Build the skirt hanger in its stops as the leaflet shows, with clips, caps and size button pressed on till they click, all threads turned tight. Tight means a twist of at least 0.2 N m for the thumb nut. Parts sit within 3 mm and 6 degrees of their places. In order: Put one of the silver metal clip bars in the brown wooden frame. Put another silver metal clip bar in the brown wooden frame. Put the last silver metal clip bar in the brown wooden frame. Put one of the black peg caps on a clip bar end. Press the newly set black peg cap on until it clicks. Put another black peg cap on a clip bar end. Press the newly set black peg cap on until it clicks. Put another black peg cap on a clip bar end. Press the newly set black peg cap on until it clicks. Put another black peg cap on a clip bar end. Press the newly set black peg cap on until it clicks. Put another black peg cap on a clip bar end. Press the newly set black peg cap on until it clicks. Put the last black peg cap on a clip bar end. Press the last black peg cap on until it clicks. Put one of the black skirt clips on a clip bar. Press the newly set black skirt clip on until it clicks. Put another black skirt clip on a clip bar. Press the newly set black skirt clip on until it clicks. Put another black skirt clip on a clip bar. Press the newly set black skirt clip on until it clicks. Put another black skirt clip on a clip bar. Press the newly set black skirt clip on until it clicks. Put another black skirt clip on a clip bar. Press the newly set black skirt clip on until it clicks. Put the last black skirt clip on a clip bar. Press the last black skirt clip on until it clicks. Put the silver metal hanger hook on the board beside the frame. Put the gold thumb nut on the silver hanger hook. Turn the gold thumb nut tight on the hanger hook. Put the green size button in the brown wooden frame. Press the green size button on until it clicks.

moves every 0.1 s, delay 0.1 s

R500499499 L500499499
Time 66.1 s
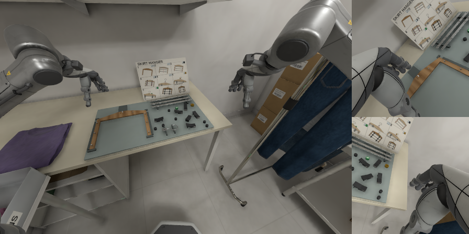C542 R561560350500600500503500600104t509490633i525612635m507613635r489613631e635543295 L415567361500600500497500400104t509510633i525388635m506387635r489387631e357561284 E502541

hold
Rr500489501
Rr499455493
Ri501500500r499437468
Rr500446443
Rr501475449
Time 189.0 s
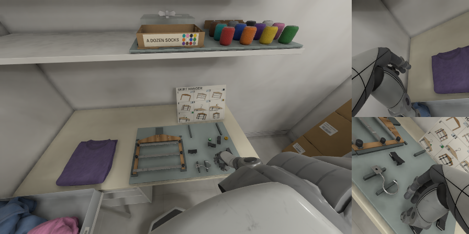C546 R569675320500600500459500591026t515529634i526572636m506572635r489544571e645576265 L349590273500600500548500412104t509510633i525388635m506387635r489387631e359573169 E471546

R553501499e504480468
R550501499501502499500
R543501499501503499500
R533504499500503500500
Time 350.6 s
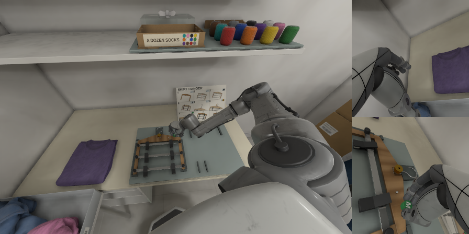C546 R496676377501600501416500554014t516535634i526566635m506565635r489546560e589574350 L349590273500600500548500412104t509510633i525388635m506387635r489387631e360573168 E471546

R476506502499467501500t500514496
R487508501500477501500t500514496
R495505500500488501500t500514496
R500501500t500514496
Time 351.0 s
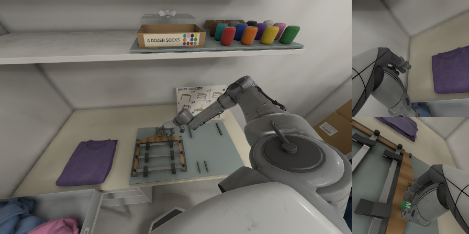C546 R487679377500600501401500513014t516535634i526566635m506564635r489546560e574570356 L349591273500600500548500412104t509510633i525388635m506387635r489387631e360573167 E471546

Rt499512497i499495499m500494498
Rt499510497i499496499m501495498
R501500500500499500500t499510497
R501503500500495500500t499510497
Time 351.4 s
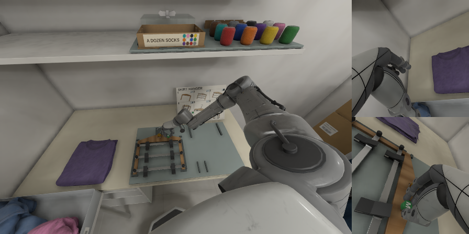C546 R486679377500600500401499512015t516535634i525566635m507565635r489546560e573570356 L349591273500600500548500412104t509510633i525388635m506387635r489387631e360573168 E471546

R502506500500492500500t499510497
R502508499t499510498
R502509500500498500500t499510498
R501506499t499510497
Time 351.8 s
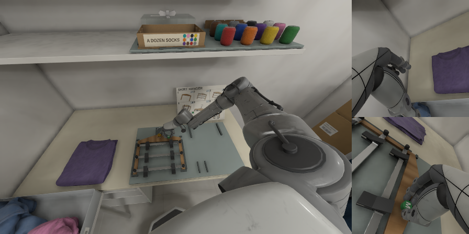C546 R487682377500600500400500504015t516535635i525566635m507565635r489546560e571572356 L349591273500600500548500412104t509510633i525388635m506387635r489387631e360573167 E471546

Rt499511497
Rt499511497m499494498
Rt499512496
Rt499509497i500497499m500495498
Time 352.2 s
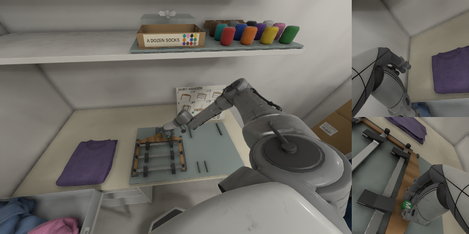C546 R487683377500600500400500504015t516535635i525566635m507565635r489546560e571573356 L349591273500600500548500412104t509510633i525388635m506387635r489387631e360573168 E471546

Rt500503499i500499499m500498499
Rt500499500i500501500m501500500
Rm500501500
Rt500499500i500501500m500501500
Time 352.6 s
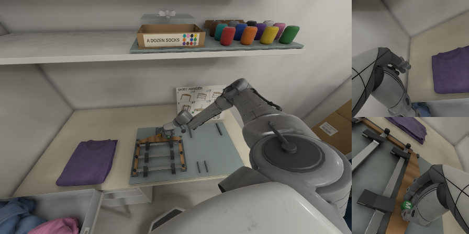C546 R487683377500600500400500504017t516533634i526567635m507565635r489546560e571573356 L349591273500600500548500412104t509510633i525388635m506387635r489387631e360573168 E471546

Rt500499500i500501500m500502500
Rt500497500i500503500m500504500
Rt499494500i500507500m500508500r500499503
Rt499495500i500506500r500498506
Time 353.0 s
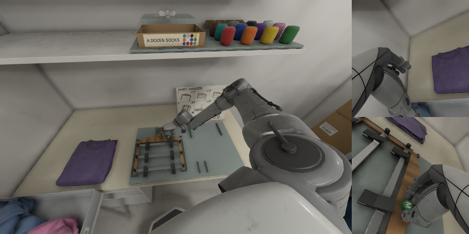C546 R487683377500600500400500504022t515531634i526569635m507569635r489546560e571573356 L349591273500600500548500412104t509510633i525388635m506387635r489387631e360573167 E471546

Ri500503500m500504500r500497507
Rr500498507
hold
R501498500r500500503
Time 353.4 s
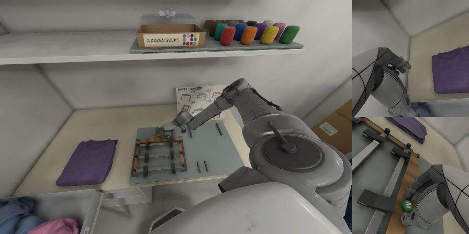C546 R487683377500600500400500504031t515527634i526574635m507574635r489543569e571573356 L349591273500600500548500412104t509510633i525388635m506387635r489387631e360573167 E471546

R501491500t500501500
R502485500
R512488503
R521496506r500500501
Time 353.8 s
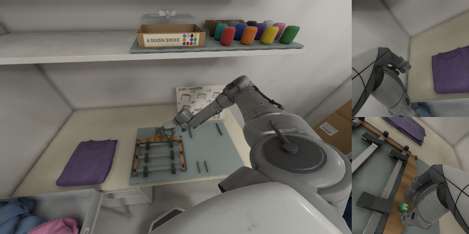C546 R487679377500600500400500504030t515528634i526574635m507574635r489543571e572570357 L349591273500600500548500412104t509510633i525388635m506387635r489387631e360573167 E471546

R517507503
R508515499
R503517496
R505519495
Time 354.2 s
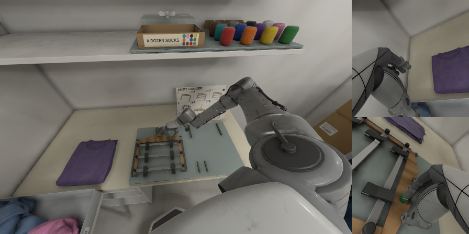C546 R492681379498600500400498504029t515528634i525572634m507574635r489543572e575571356 L349591273500600500548500412104t509510633i525388635m506387635r489387631e360573168 E471546

R506519495i501503502
Ri501504503
Ri502506504
hold
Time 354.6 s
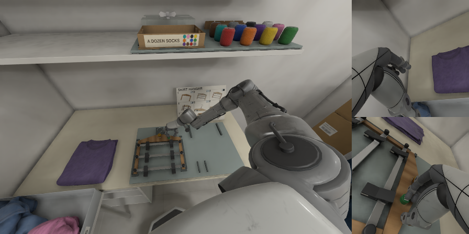C546 R492682380497600500400497504028t515528634i524570633m507574635r489543572e576574356 L349591273500600500548500412104t509510633i525388635m506387635r489387631e360573169 E471546

R506516496t500498500i503510504m500502500
R505504499t499494500i503515504m500505500
R503491501t499491500i503520503m500508500
R500480501t498490499i503524501m500510500
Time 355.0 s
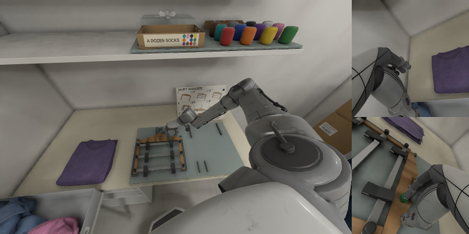C546 R493681380498600500400498504036t514524634i526576636m507577635r489543572e576572355 L349591273500600500548500412104t509510633i525388635m506387635r489387631e360573168 E471546

R500469500501502498500t498489500i500514499m500511500
R506463495500505499500t498489500i498505499m500511500
R513460492500508500500t498489500i498503499m500511500
R523466487500511500500t498489499i499505499m500511500
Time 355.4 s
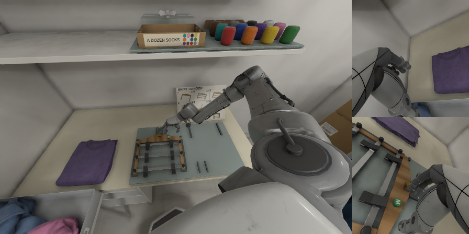C546 R494668378500600500400500509066t512511634i526595636m507591635r489543572e579560356 L349591273500600500548500412104t509510633i525388635m506387635r489387631e360573167 E471546

R530473483500513500500t498489500i500508500m500511500
R531480483500513500500t498489500i500510500m500511500
R527485484499513500500t498489500i500510500m500511500
R521489487499510500500t499491499i500509499m500509500
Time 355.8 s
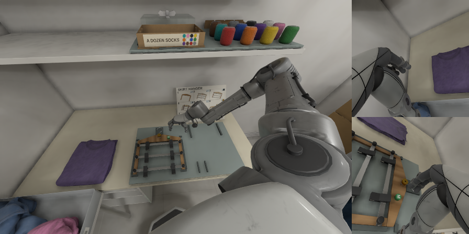C546 R506657372500600501404499528093t510497634i526606636m507605636r489543572e594551350 L349590273500600500548500412104t509510633i525388635m506387635r489387631e360573168 E471546

R515492491500507500500i500505499
R508496495500504500500
hold
hold
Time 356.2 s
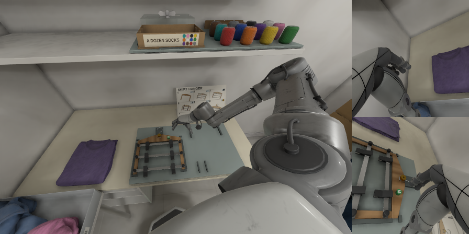C546 R511654369499600500407499537104t509490633i526612635m507612636r489543572e602549346 L349591273500600500548500412104t509510633i525388635m506387635r489387631e360573168 E471546

hold
R501499499
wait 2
R502499499
hold
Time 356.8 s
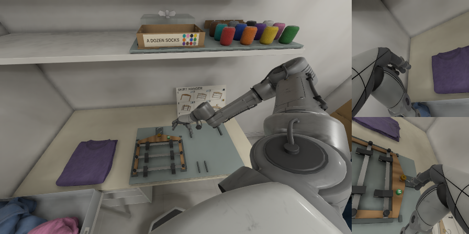C546 R511654369500600500407500537104t509490633i526613635m507612636r489543572e602549346 L349591273500600500548500412104t509510633i525388635m506387635r489387631e360573168 E471546

hold
hold
hold
hold
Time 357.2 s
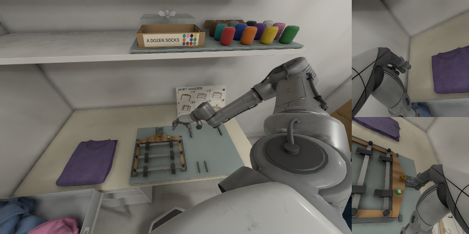C546 R511654369500600500407500537104t509490633i526613635m507612636r489543572e602549345 L349591273500600500548500412104t509510633i525388635m506387635r489387631e360573168 E471546

hold
hold
hold
hold
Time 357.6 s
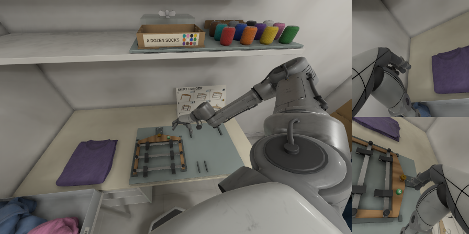C546 R511654369500600500407500537104t509490633i526613635m507612636r489543572e602549345 L349591273500600500548500412104t509510633i525388635m506387635r489387631e360573168 E471546

done
